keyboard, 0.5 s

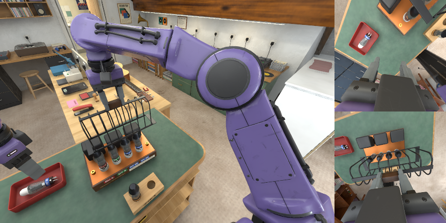R -185 276 384, 0 100 1, 81 -1 58, 44. L -394 373 197, 0 100 1, 92 0 -39, 58. Base. Camera 647, 0 63 77, 100 0 0

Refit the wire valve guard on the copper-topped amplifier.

R> a13 f95 s7 e1 x10 L> a8 r2 s8
